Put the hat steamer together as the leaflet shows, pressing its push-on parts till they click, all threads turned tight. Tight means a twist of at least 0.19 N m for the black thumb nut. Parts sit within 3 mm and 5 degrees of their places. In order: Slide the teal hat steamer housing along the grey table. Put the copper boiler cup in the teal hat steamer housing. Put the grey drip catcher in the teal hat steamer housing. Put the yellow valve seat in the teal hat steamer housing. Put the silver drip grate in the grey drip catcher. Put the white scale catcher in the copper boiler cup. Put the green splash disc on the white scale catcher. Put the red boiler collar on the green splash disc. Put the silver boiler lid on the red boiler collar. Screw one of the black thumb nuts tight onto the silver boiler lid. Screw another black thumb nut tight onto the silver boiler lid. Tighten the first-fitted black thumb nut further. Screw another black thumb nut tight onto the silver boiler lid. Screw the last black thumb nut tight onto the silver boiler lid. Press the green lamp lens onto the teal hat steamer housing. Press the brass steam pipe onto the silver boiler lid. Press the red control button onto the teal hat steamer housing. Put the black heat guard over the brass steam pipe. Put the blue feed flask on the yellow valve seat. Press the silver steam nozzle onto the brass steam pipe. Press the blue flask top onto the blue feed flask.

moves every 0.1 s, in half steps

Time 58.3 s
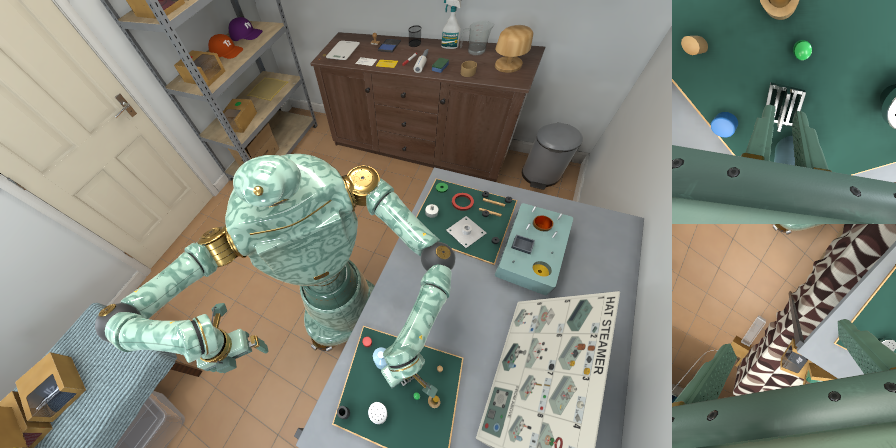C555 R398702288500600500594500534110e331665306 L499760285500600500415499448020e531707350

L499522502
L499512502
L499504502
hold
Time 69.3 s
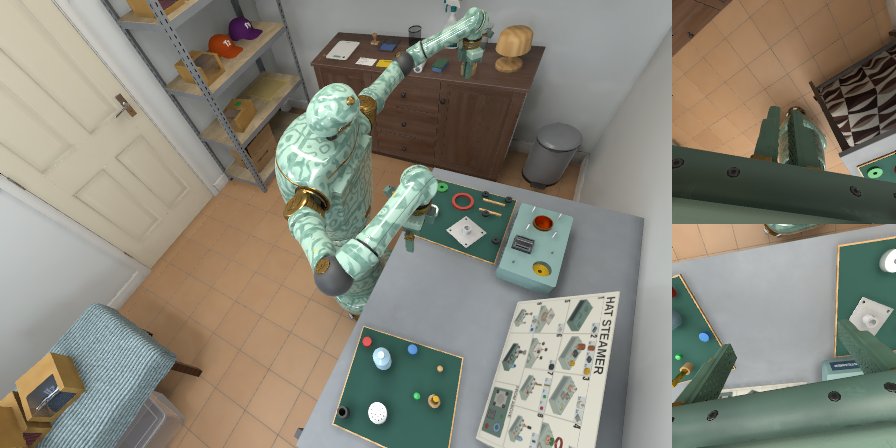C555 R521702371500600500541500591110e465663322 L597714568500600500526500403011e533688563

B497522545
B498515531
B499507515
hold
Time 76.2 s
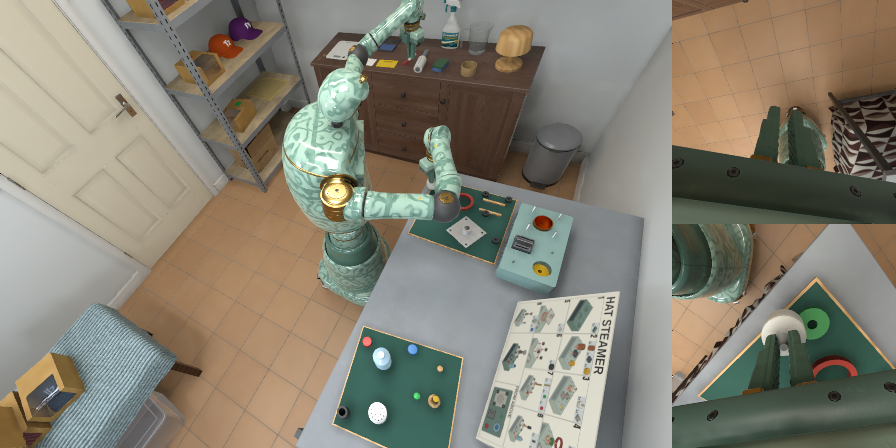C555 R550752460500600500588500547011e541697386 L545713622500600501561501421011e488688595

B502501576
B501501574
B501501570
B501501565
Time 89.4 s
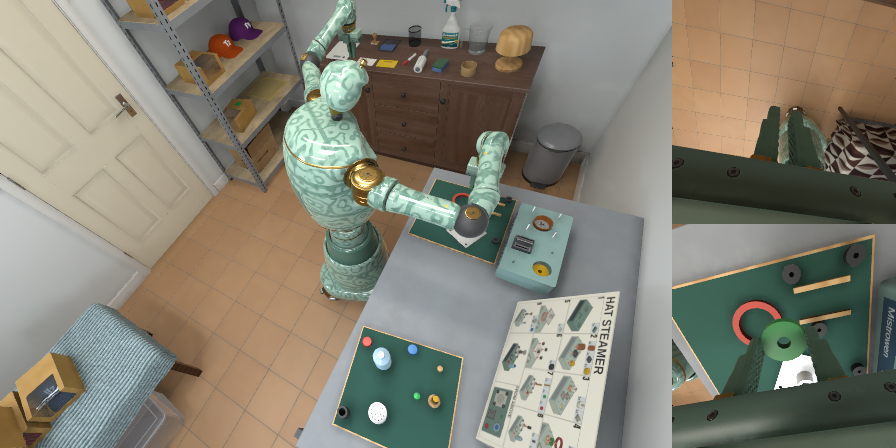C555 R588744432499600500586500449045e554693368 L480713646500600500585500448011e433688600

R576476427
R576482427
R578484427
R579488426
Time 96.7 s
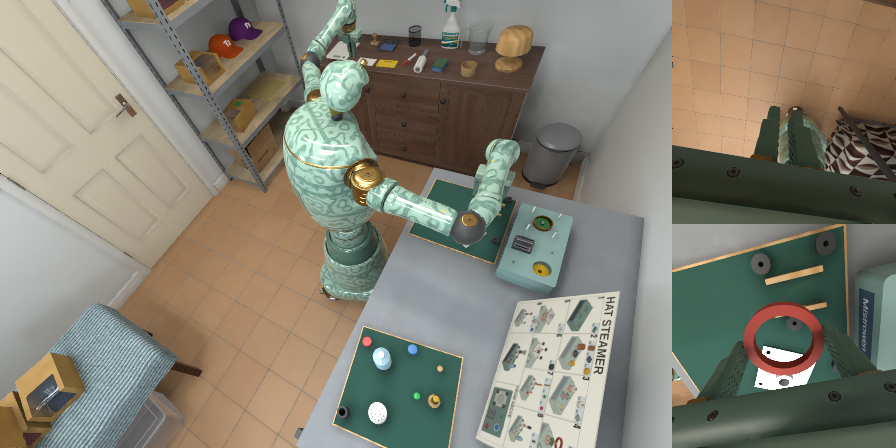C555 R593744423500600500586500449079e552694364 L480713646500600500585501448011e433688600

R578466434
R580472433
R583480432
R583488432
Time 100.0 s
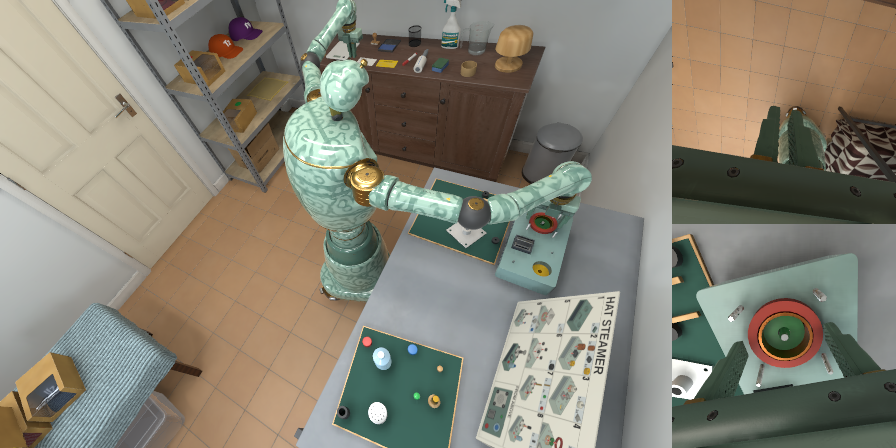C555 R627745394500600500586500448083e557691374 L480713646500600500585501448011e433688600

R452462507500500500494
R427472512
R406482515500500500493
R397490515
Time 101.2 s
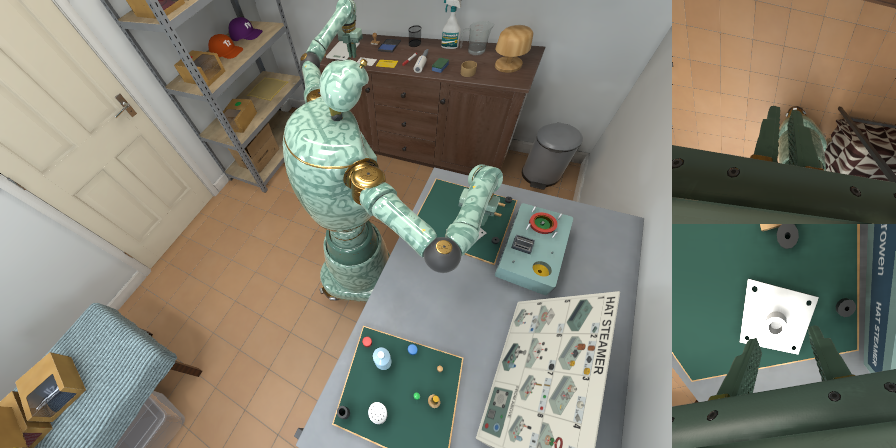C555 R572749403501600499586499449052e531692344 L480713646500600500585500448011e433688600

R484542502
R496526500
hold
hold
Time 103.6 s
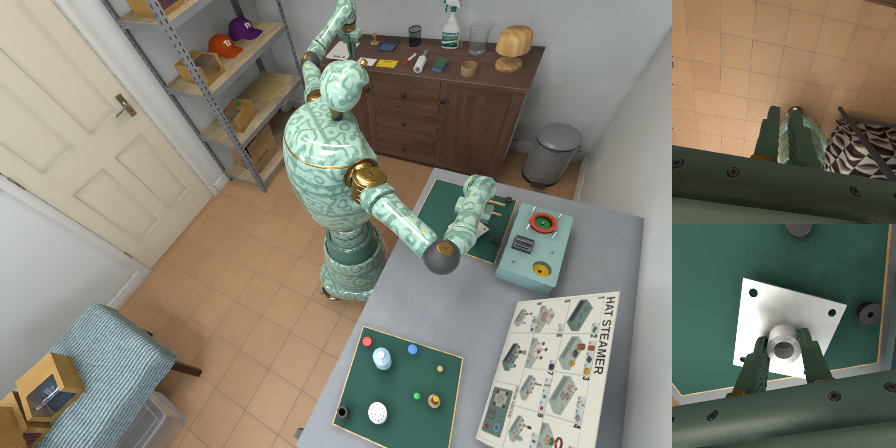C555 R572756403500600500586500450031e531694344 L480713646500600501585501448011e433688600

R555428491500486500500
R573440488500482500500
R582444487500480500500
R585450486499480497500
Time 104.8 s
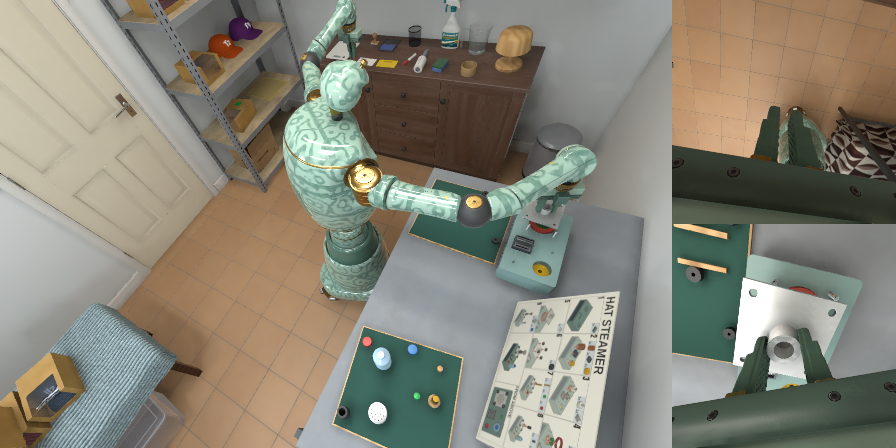C555 R625732394499600500600501490031e557685373 L480713646500600501585501448011e433688600

R522532494
R508538497
R503524499
R500508500
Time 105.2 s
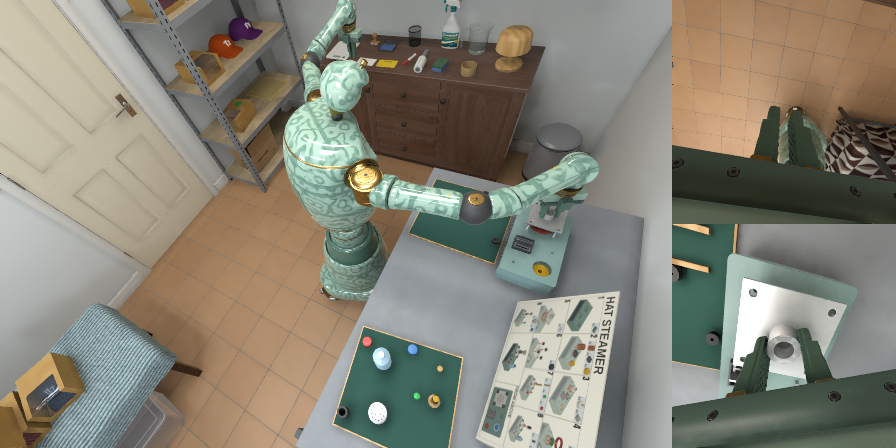C555 R628738394500600500600500493031e558688375 L480713646500600501585501448011e433688600

hold
hold
R497500501
R497504501
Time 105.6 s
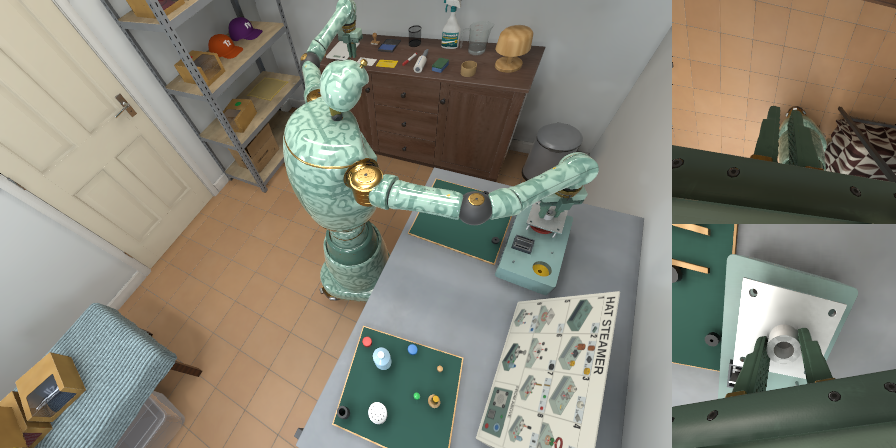C555 R628739394500600500600500493031e558688375 L480713646500600501585501448011e433688600

R497506501
R498506499
R498506499
R498506499
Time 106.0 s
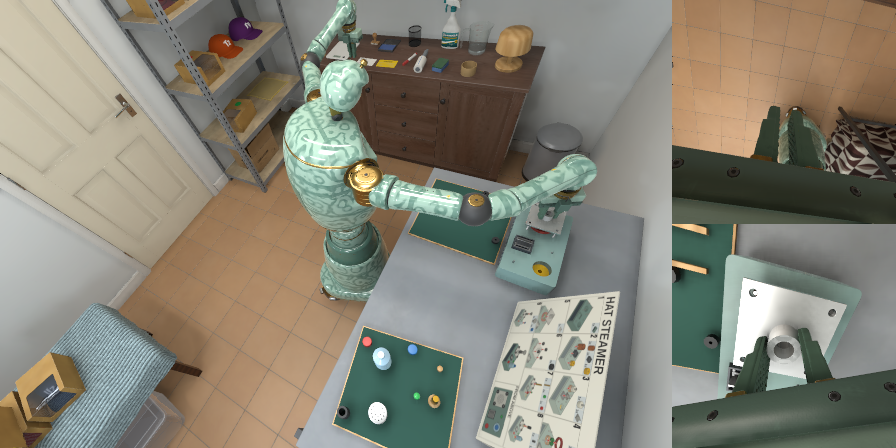C555 R628740394500600500600500493031e558689375 L480713646500600500585501448011e433688600

R500504500
hold
hold
hold
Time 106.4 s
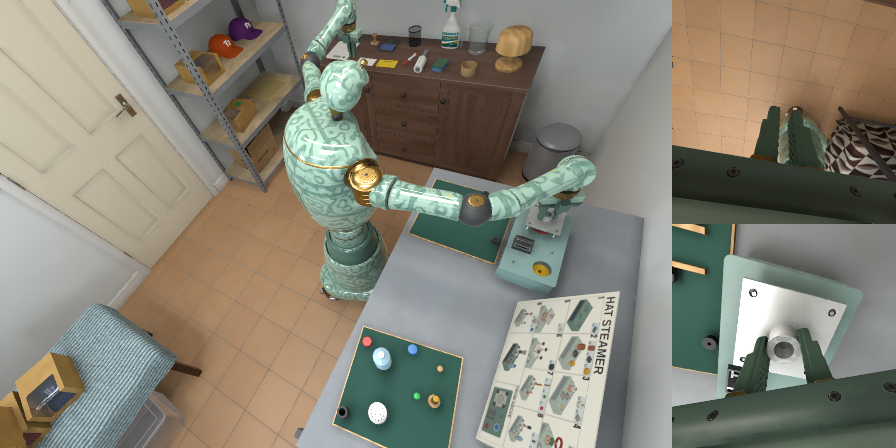C555 R628741394500600500600500493031e558689375 L480713646500600500585501448011e433688600

R498510499
R498522499
R498520499
R498512499500500500510
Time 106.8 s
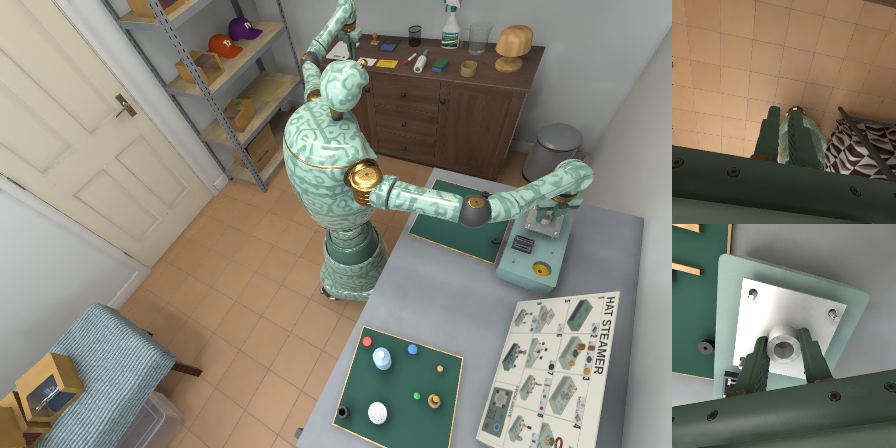C555 R628745394500600500600500493034e558691375 L480713646500600500585501448011e433688600

R498504499500500500508
R498496499
R500478500
R498458499
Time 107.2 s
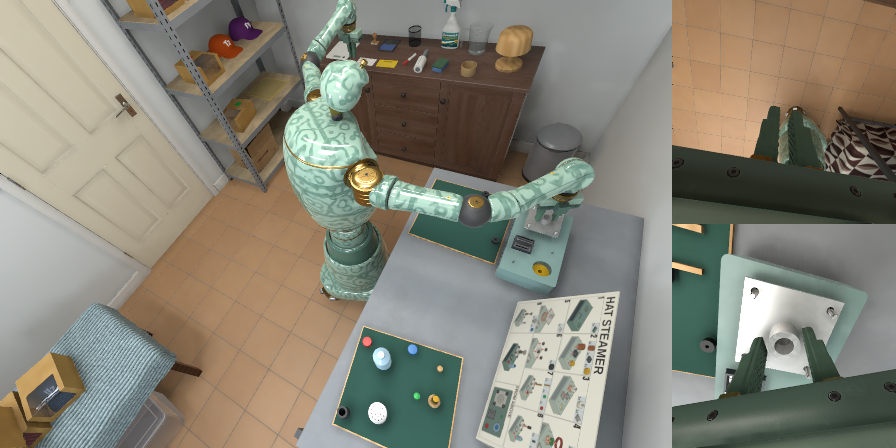C555 R628742394500600500600500493039e558690375 L480713646500600500585501448011e433688600

R490450498500496500500
R482456497500492500500
R474472496500480500503
R465484495500470500500
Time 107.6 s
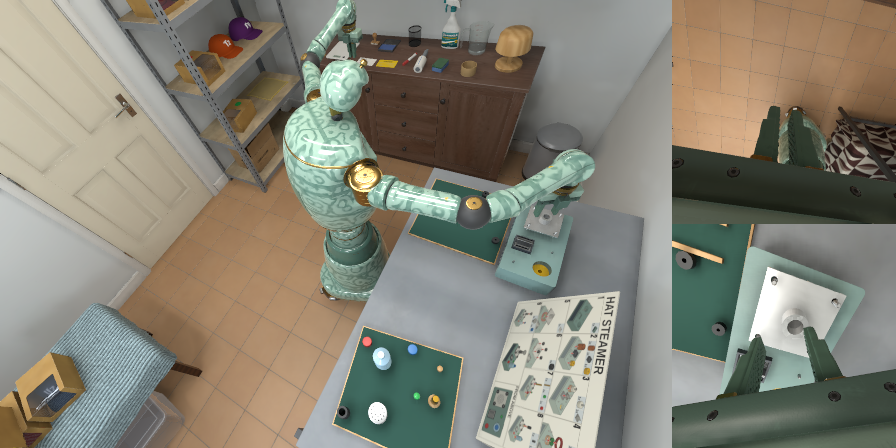C555 R623735393500600500600500504042e556686371 L480713646500600500585501448011e433688600

R459492495500466500500
R453498494500464500500
R451504494499462502500
R451510494501462503500
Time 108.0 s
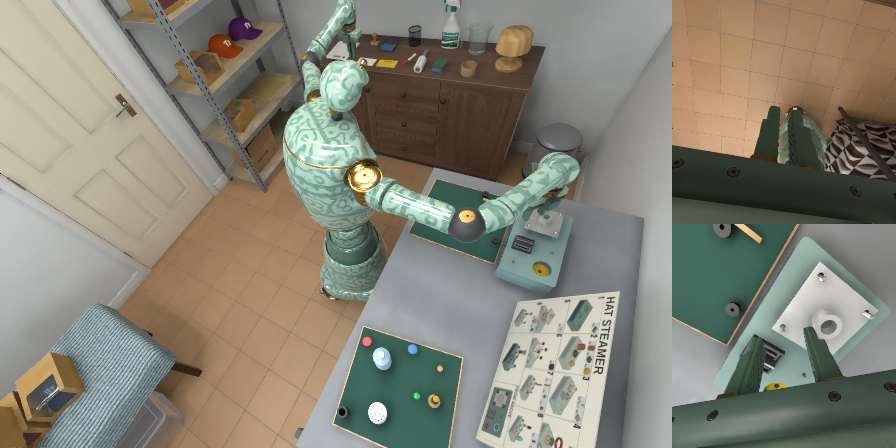C555 R613735392500600499595500531042e550686361 L480713646500600500585500448011e433688600

R453516494501464503503
R451522494500464500500
R451528494500462500500
R451532494501462503500
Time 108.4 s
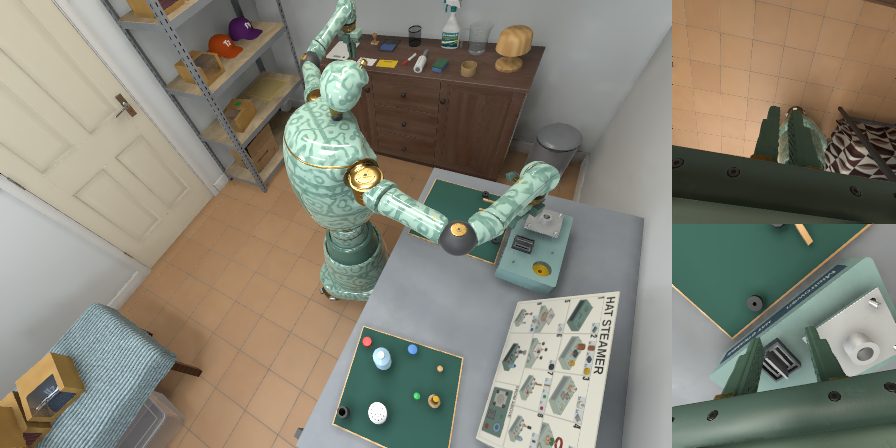C555 R603740391501600499582500557045e543688353 L480713646500600500585500448011e433688600

R453536494501464503500
R457540496500466500500
R463548496500470500500
R469554496500476500500
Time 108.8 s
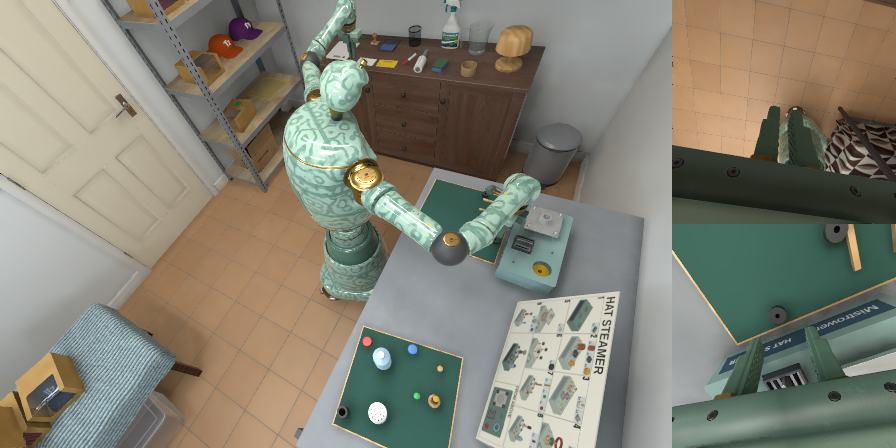C555 R594750390500600499566500575045e537691348 L480713646500600500585500448011e433688600

R482556497
R492550499502496501500
R496528500
R498508499
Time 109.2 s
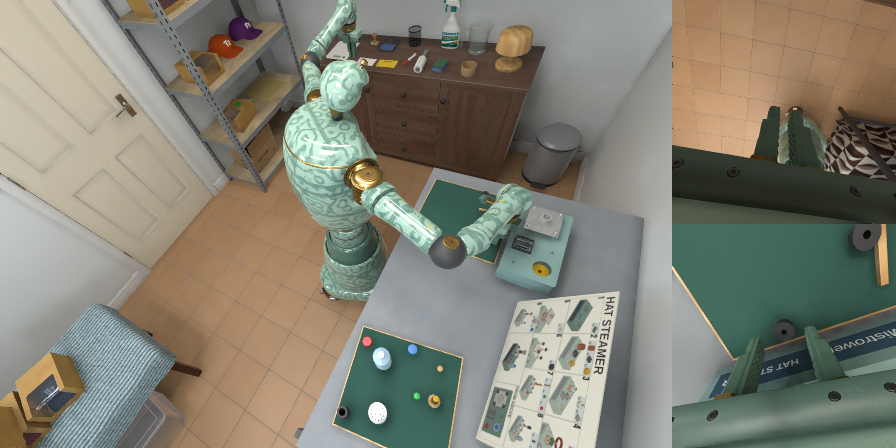C555 R592759390500600500563500578045e535693347 L480713646500600500585501448011e433688600

hold
hold
R502514501500502500496
R502528501
R500530500
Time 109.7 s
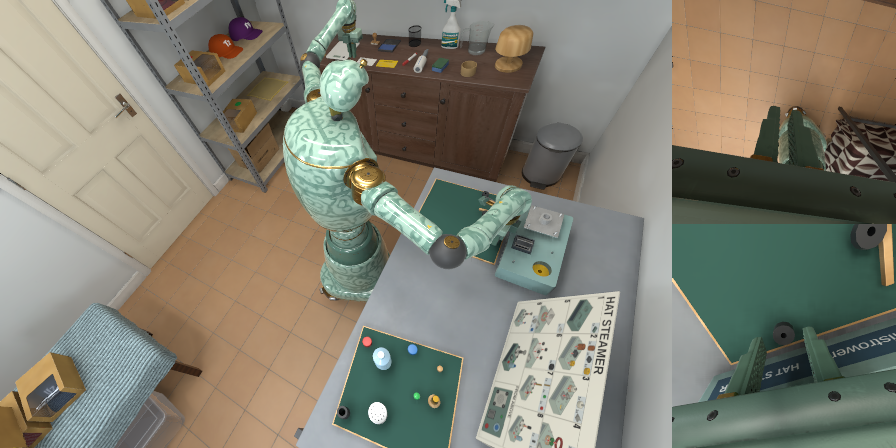C555 R592762390500600500563500577041e536694347 L480713646500600500585501448011e433688600

R498526499
R498516499
R500508500
R500502500
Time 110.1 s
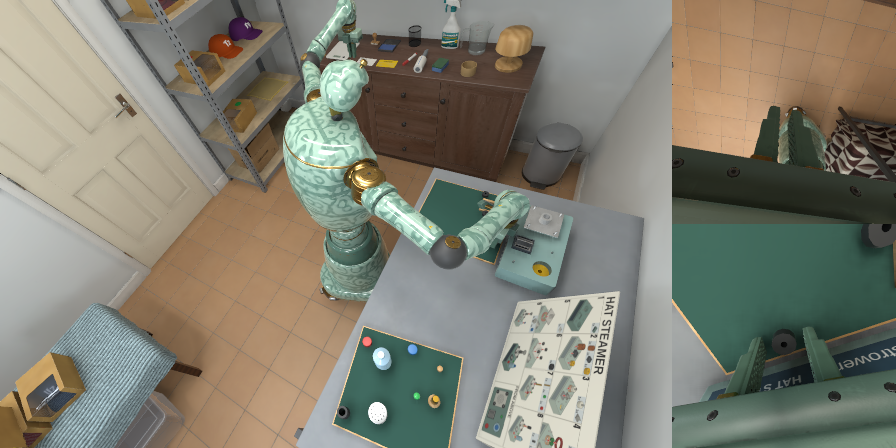C555 R592766390500600500563500577041e536695348 L480713646500600500585501448011e433688600

R500500500498500499500
R500500500498500499478
hold
hold
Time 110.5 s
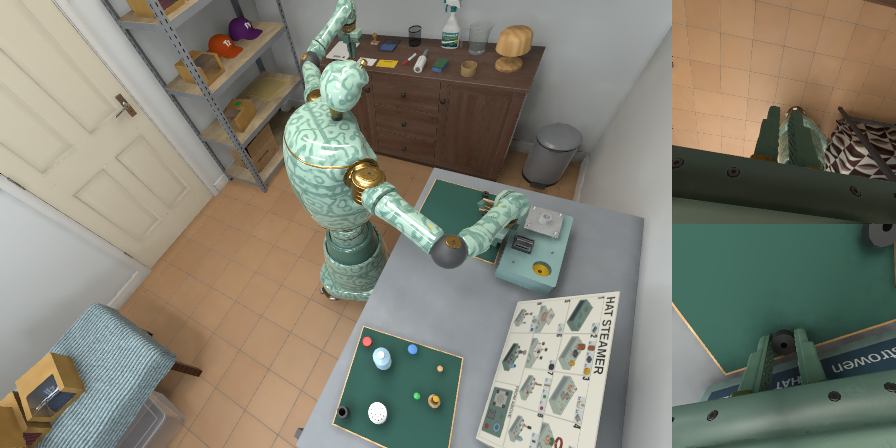C555 R592766390500600499563501577024e536695348 L480713646500600500585501448011e433688600

hold
hold
R498500499500500500494
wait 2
R500476500
R500452500
R498436499
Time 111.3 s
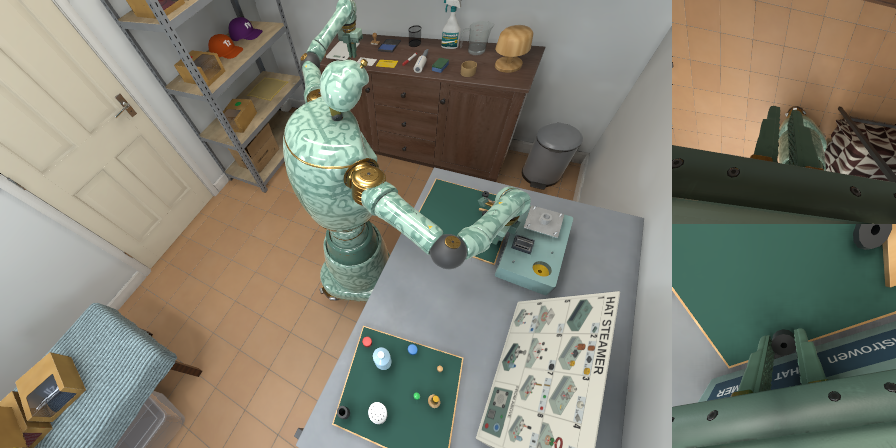C555 R592761390500600499563500577024e536694347 L480713646500600500585501448011e433688600

R499432497
R500442500
R500458500
R500478500
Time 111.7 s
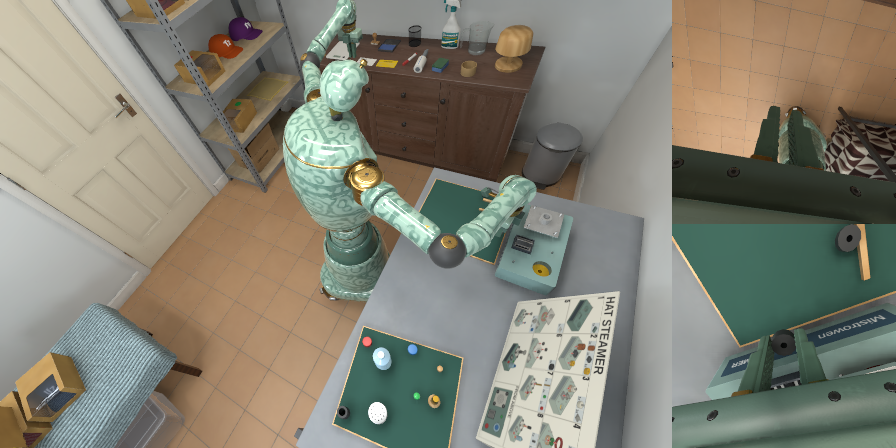C555 R592749390500600499564500577024e535691347 L480713646500600500585501448011e433688600

hold
hold
hold
hold
B501501500
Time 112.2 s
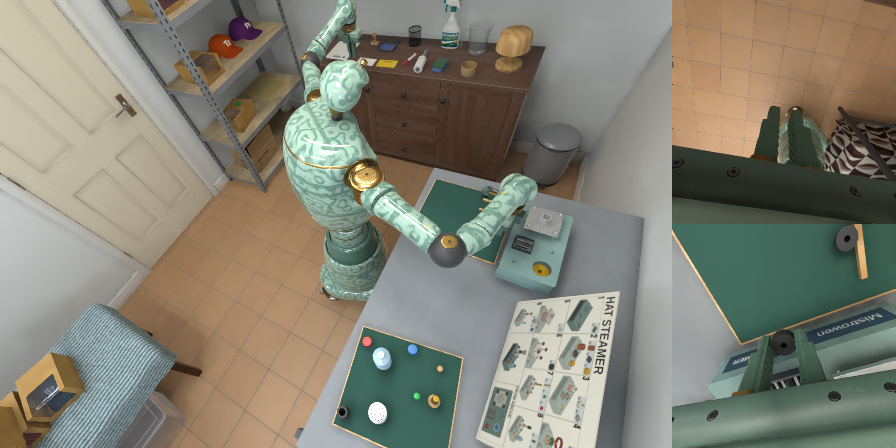C555 R592748390500600499564501577024e535691347 L480713646500600501585501448011e433688600

B505505500
B510510500
B515514499
B520518499
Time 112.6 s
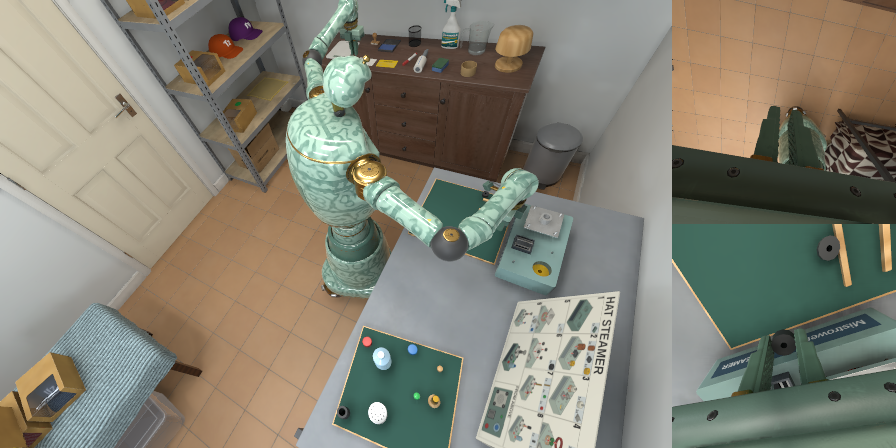C555 R595748396500600499564501577024e537691352 L484713652500600501585501448011e436688605

B524521499
B526524499
B526525499
B527525499
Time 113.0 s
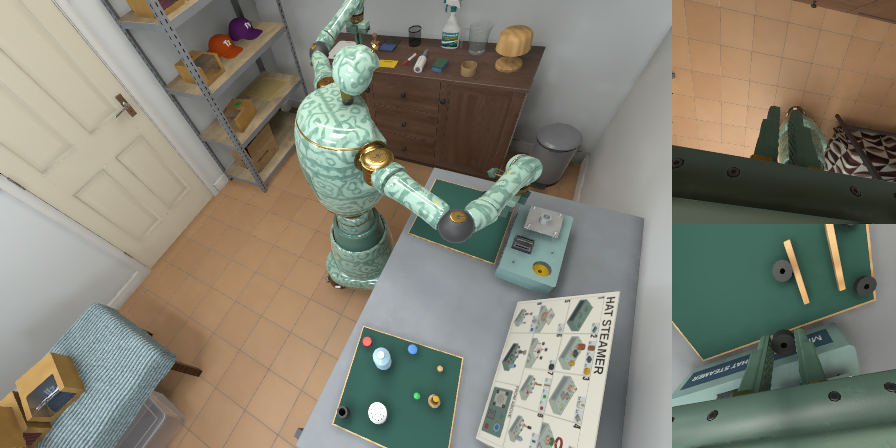C555 R602748409500600499564501577024e544691365 L491714666500600500585501447011e443688618

B526524499
B524522499
B521519499
B517515499
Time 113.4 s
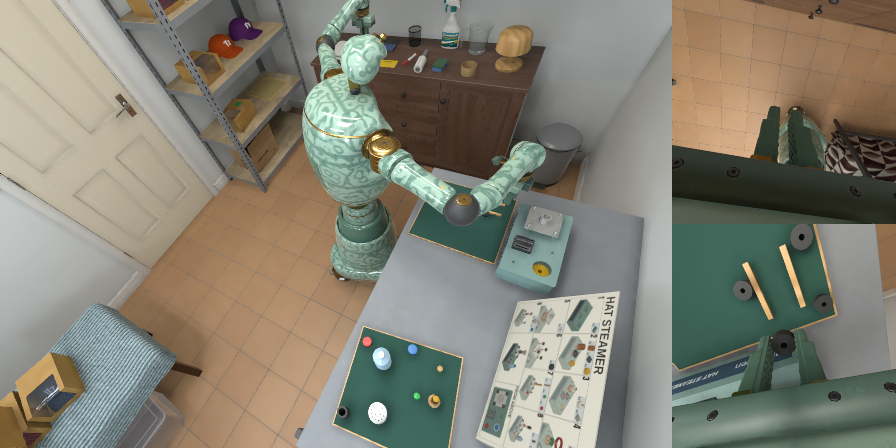C555 R609748421500600499564501577024e550691377 L499714678500600500585501447011e451688631

B512511499
B506506500
hold
hold
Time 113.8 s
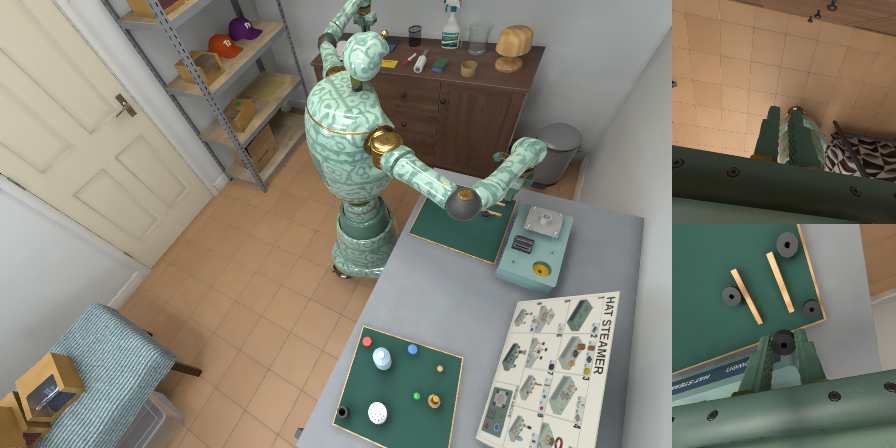C555 R610748424500600499564501577024e552691381 L500713681500600500585500447011e453688635

hold
hold
hold
hold
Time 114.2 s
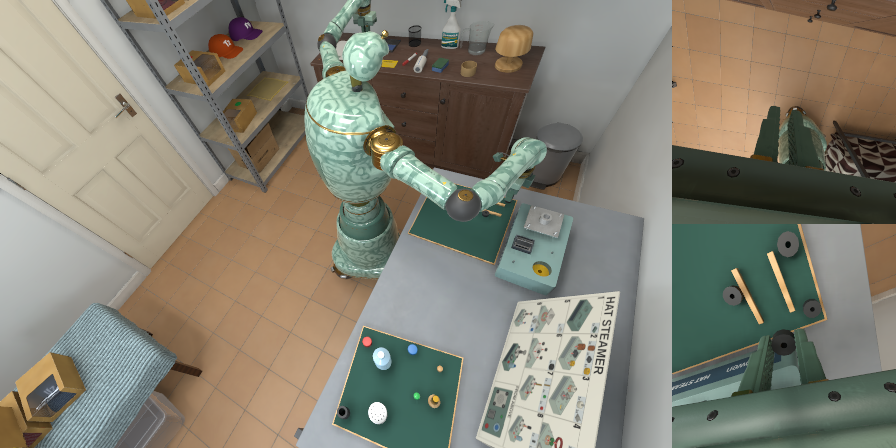C555 R610748424500600499564501577024e552691381 L500714681500600500585501447011e453688635

hold
hold
hold
R503486471500504500500
R508470441500510500500
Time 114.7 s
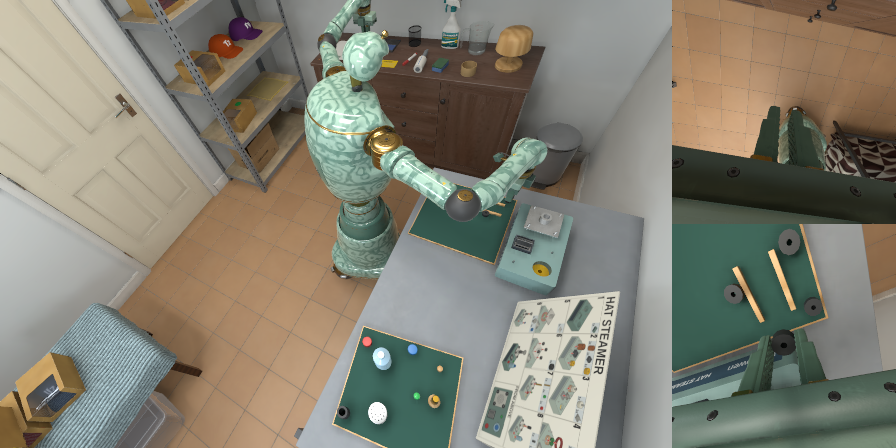C555 R610747421500600499565501576024e551691380 L500714681500600500585501447011e453688635

R511460418500514500500
R512456408500514500500
R513454406500514500500
R514458411500512500500
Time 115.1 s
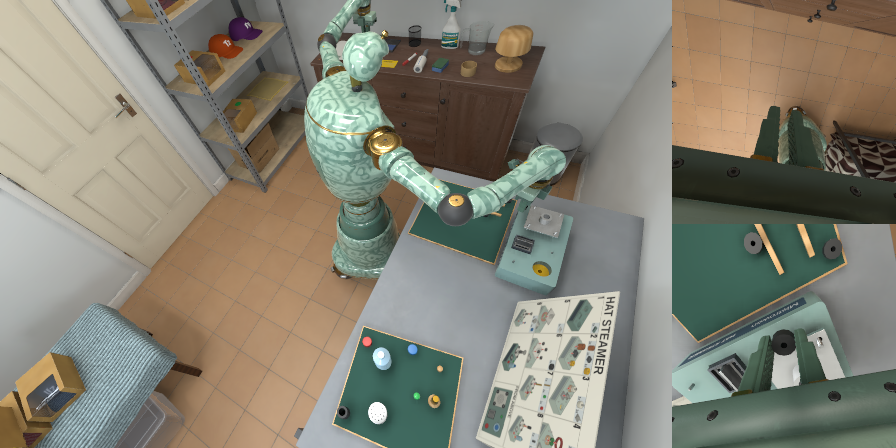C555 R613738402500600500573500569024e546689377 L500713681500600500585500447011e453688635

R511474429500510500500
R506496451497508501500
R503520475
R501534492
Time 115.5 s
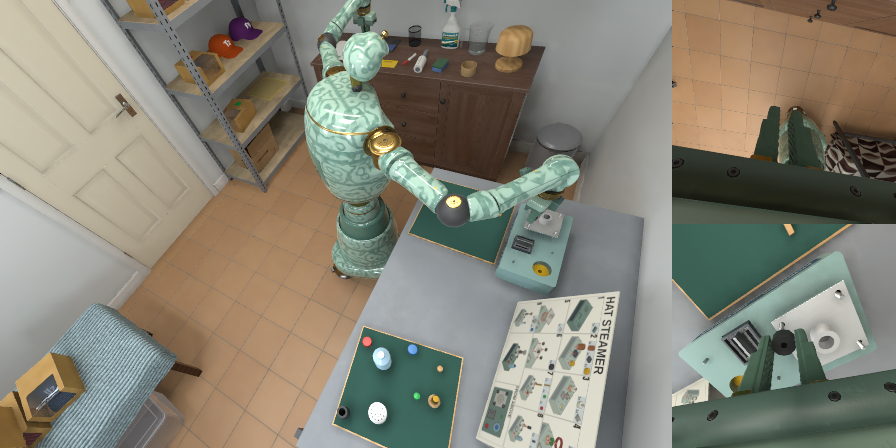C555 R615737391499600500576501565024e545689376 L500713681500600500585501447011e453688635

R501524498
hold
hold
hold
R496502499
